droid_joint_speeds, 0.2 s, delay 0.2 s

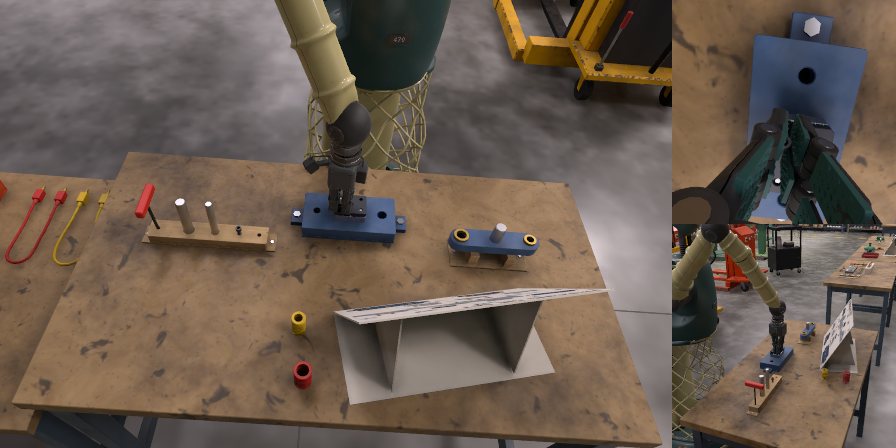R joints 140 19 15 121 131 33 154, 630 -206 948, 0 0 -100, -94 33 0, 6. Torso joints 665. Camera 1292 -349 1744, -60 12 -79, 13 99 6

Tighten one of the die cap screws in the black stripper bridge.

[0.00, 0.00, 0.00, 0.00, 0.00, 0.00, 0.00, 0.82, 0.000]
